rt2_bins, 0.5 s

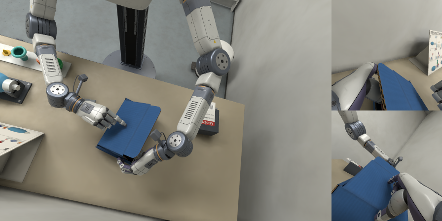R 585 118 902, 16 71 -68, 15 67 73, 64, tips 15 -7 124, 15 100 125, 6 43 74, -10 40 66, -21 39 59. L 701 185 906, -16 -71 -68, -98 21 1, 21, tips 15 -29 124, 24 -65 126, 7 -65 125, -10 -40 63, -21 -39 59. Camera 745 222 1612, -34 10 -93, -20 96 18

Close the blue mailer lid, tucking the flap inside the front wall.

0 128 128 128 128 128 128 87 128 128 128 128 128 128 128 128 128 128 128 128 128 128 128 139 163 160 128 128 128 200 128 128 128 128 128 128 128 128 128 128 128 130 128 128 128
